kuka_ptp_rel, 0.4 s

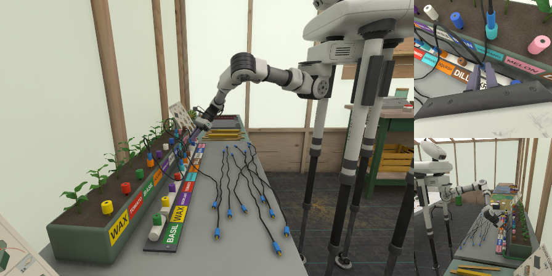R joints -29 106 118 110 -54 -80 -126, 806 -59 107, 59 40 -70, 57 -82 1, 13. Torso joints 683. Base. Camera 630 975 413, 9 -96 -28, -100 -8 -2

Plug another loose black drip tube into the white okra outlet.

PTP_REL {A1 0.80, A2 -1.49, A3 1.20, A4 -0.54, A5 1.85, A6 -0.62, A7 -0.95}
GRIP(0.4)
